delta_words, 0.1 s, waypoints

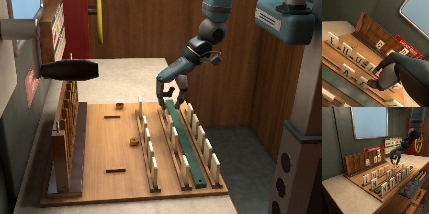R 42 478 1011, 1 99 -11, -99 0 -13, 11, tips 15 29 124, 15 65 126, 7 43 74. Base. Camera 597, 1 43 90, 100 -3 0

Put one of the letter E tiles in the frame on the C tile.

R left 1 down 17 tipaway 1 close 2t500503500i500497500m500500499 B500500500
